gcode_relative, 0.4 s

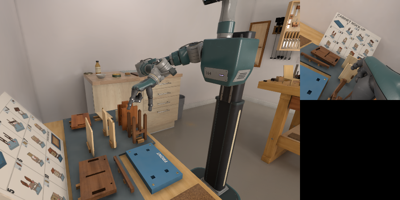R 500 -46 169, 24 18 -95, 97 -5 24, 60, tips 15 -4 124, 15 98 125, 6 44 75, -10 40 66, -21 39 60. Base. Camera 788 511 418, -49 -81 -32, -86 52 2

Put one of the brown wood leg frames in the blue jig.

G91 G1 X-0.2 Y0.2 Z-8.9 A0.6 B0.5 C0.0 S60.5
